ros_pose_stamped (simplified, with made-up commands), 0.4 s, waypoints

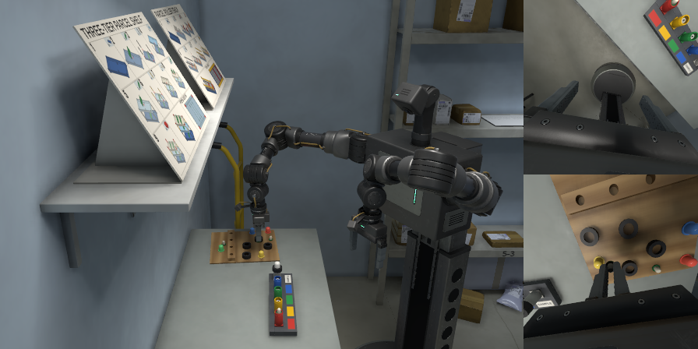R 421 -466 81, 0 0 -100, -45 -89 -1, 11. L 368 117 286, 0 0 -100, 0 -100 0, 110. Base. Camera 1267 1041 1060, -46 -80 -37, -87 50 -1
right_pose: {position: {x: 0.4214, y: -0.4657, z: 0.0806}, orientation: {x: -0.973, y: 0.232, z: -0.002, w: 0.002}}
right_gripper: {position: 0.0112}
left_pose: {position: {x: 0.3678, y: 0.1167, z: 0.2862}, orientation: {x: -1.000, y: -0.001, z: 0.000, w: 0.000}}
left_gripper: {position: 0.1100}
base: {forward: 0.0000, left: 0.0000, turn_left: 0.000}

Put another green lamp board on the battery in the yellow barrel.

right_pose: {position: {x: 0.4742, y: -0.3233, z: 0.1314}, orientation: {x: -0.973, y: 0.231, z: 0.000, w: 0.002}}
right_gripper: {position: 0.0090}
left_pose: {position: {x: 0.3686, y: 0.1173, z: 0.2859}, orientation: {x: -1.000, y: -0.001, z: 0.000, w: 0.000}}
